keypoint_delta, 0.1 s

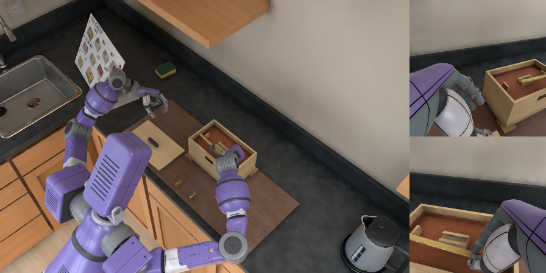R 89 1420 1005, -35 85 39, 76 2 65, 0, tips 15 35 124, 16 54 126, 6 44 67, -10 41 59. L -186 1362 1187, 33 81 -49, -83 0 -56, 38, tips 15 -20 124, 24 -74 125, 6 -73 125, -10 -40 66. Base. Camera 1596, 0 79 61, 100 -1 0

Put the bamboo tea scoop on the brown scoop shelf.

R528506522498498507499497507t501507498i501492497m500500500r500500500 L500500500504499503496499498t500499500i500500500m500500500r500500499 B500500500
